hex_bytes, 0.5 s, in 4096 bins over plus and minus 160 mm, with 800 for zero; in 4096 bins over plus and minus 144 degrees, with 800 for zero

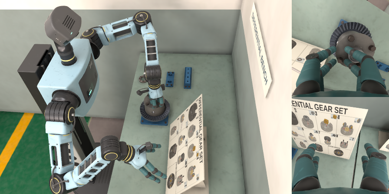R -35 963 506, 71 70 9, 12 0 -99, 112, tips 18 -66 131, 19 65 131, -19 65 132, -19 -66 131. L -37 1081 904, 0 100 0, -27 0 96, 18, tips 19 17 131, 19 -17 131, -19 -18 131, -19 17 131. Base. Camera 1223, -6 75 66, 100 8 0

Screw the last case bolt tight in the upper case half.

8008008008008008000138008008008008008008008008008008008007C37607CB7FE8005C0D60800800800800800800800800800800800800800800800
